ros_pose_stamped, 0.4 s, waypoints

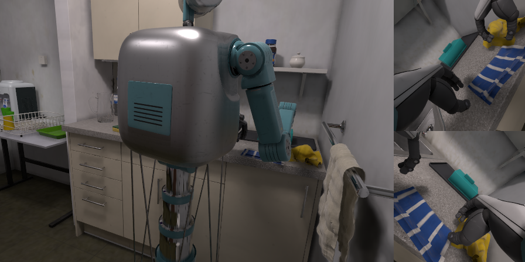R 479 -253 374, 9 1 -100, 98 19 9, 40, tips 15 19 124, 21 74 125, 4 75 126. L 439 -64 374, 8 -1 -100, -98 15 -8, 34, tips 16 -23 124, 21 -71 125, 4 -74 125. Base. Camera -694 -509 706, 82 52 -25, 54 -84 5
right_pose: {position: {x: 0.4793, y: -0.2529, z: 0.3743}, orientation: {x: 0.634, y: 0.772, z: 0.032, w: 0.029}}
right_gripper: {position: 0.0398}
right_thumb: {thumb_x: 0.0150, thumb_y: 0.0195, thumb_z: 0.1241}
right_index: {index_x: 0.0207, index_y: 0.0738, index_z: 0.1252}
right_middle: {middle_x: 0.0040, middle_y: 0.0747, middle_z: 0.1256}
left_pose: {position: {x: 0.4385, y: -0.0635, z: 0.3743}, orientation: {x: -0.650, y: 0.759, z: -0.032, w: 0.027}}
left_gripper: {position: 0.0343}
left_thumb: {thumb_x: 0.0155, thumb_y: -0.0232, thumb_z: 0.1236}
left_index: {index_x: 0.0212, index_y: -0.0712, index_z: 0.1248}
left_middle: {middle_x: 0.0044, middle_y: -0.0737, middle_z: 0.1247}
base: {forward: 0.0000, left: 0.0000, turn_left: 0.000}

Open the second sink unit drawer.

right_pose: {position: {x: 0.4794, y: -0.2529, z: 0.3742}, orientation: {x: 0.634, y: 0.772, z: 0.032, w: 0.029}}
right_gripper: {position: 0.0409}
right_thumb: {thumb_x: 0.0152, thumb_y: 0.0190, thumb_z: 0.1241}
right_index: {index_x: 0.0207, index_y: 0.0739, index_z: 0.1252}
right_middle: {middle_x: 0.0040, middle_y: 0.0748, middle_z: 0.1250}
left_pose: {position: {x: 0.4384, y: -0.0636, z: 0.3740}, orientation: {x: -0.650, y: 0.758, z: -0.032, w: 0.026}}
left_gripper: {position: 0.0398}
left_thumb: {thumb_x: 0.0156, thumb_y: -0.0195, thumb_z: 0.1245}
left_index: {index_x: 0.0212, index_y: -0.0746, index_z: 0.1257}
left_middle: {middle_x: 0.0044, middle_y: -0.0746, middle_z: 0.1259}
base: {forward: -0.0084, left: 0.0136, turn_left: 0.007}
